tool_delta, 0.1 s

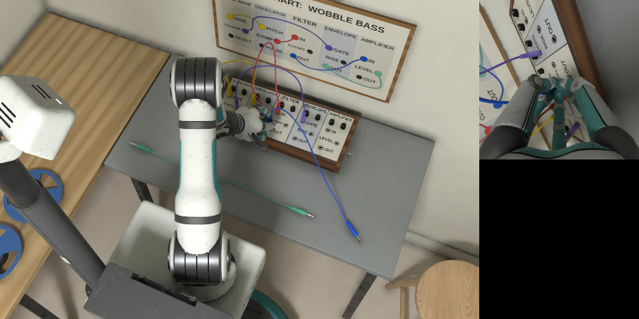R 40 1448 908, 58 70 42, -81 40 44, 6, tips 0 -15 147, 6 -4 144, 8 8 146, -4 6 144, -17 3 148. Base. Camera 2347, -3 88 48, 100 3 0

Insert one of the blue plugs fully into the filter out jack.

R498498501500500500501t500499499i500500499m499500499r499501499l500499499 B500500500
